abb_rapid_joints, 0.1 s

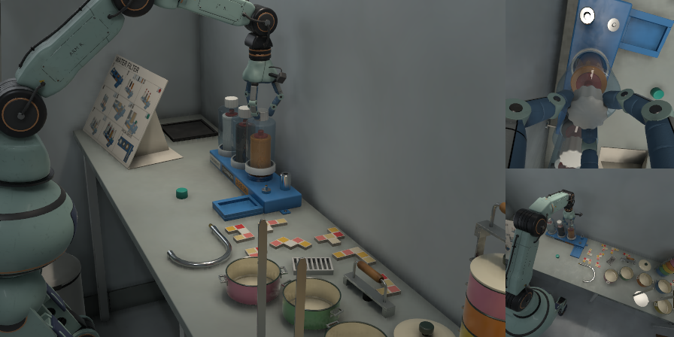R joints 0 36 68 0 69 -165, 601 3 237, 1 0 -100, -97 26 -1, 33, tips 0 -27 146, 20 12 146, -20 11 146. Torso joints 287. Base. Camera -85 -1531 777, 37 85 -39, 92 -39 1
MoveAbsJ [-0.4,35.6,67.5,-0.3,68.9,-164.6], vmax, fine, tool0;
g_MoveTo 32.8;
Set_thumb [0.0,-26.9,146.1];
Set_index [20.3,11.8,146.2];
Set_middle [-19.9,11.0,146.2];
Set_torso [286.8];
Set_base [0.0,0.0,0.0];

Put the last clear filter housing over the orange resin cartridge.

MoveAbsJ [-0.4,36.2,68.6,-0.3,67.2,-163.5], vmax, fine, tool0;
g_MoveTo 18.0;
Set_thumb [0.0,-5.2,136.3];
Set_index [-5.4,-2.4,131.2];
Set_middle [5.4,-5.6,130.2];
Set_base [0.0,0.2,0.0];
